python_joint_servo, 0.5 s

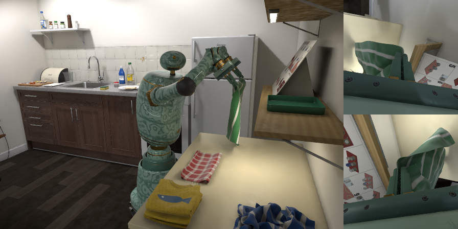R joints 124 39 -68 110 124 -130 23, 550 -171 1173, 66 0 -75, -75 0 -66, 4. L joints 133 31 -80 105 121 -118 23, 554 110 1178, 67 0 -74, 74 0 67, 2. Torso joints 216. Base. Camera 709 -1559 1392, -35 90 -27, 94 35 -2
right.servo_j([2.157, 0.677, -1.179, 1.912, 2.165, -2.271, 0.403])
right.gripper.move(0.004)
left.servo_j([2.330, 0.534, -1.398, 1.830, 2.106, -2.064, 0.397])
left.gripper.move(0.002)
torso.move(0.216)
base.move(0.000, 0.000, 0.000)

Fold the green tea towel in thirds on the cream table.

right.servo_j([2.173, 0.591, -1.085, 1.735, 2.048, -2.300, 0.272])
right.gripper.move(0.000)
left.servo_j([2.336, 0.467, -1.312, 1.648, 2.011, -2.097, 0.271])
left.gripper.move(0.000)
torso.move(0.215)
